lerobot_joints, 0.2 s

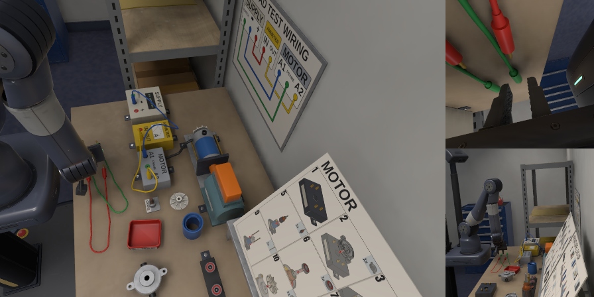R joints 18 45 132 60 47 5, 252 86 31, -11 70 -71, -99 -14 1, 24. Torso joints 541. Base. Camera 430 -483 765, 28 53 -80, 94 -31 12
{"j1.pos": 18.2, "j2.pos": 44.5, "j3.pos": 131.7, "j4.pos": 60.0, "j5.pos": 46.9, "j6.pos": 5.4, "grip.pos": 22, "t1.pos": 541.0, "forward.pos": 0.0, "left.pos": 0.0, "turn_left.pos": 0.0}

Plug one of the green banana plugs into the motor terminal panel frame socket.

{"j1.pos": 17.9, "j2.pos": 46.8, "j3.pos": 131.3, "j4.pos": 61.8, "j5.pos": 45.8, "j6.pos": 3.0, "grip.pos": 19, "t1.pos": 541.0, "forward.pos": 0.1, "left.pos": -0.1, "turn_left.pos": 0.0}
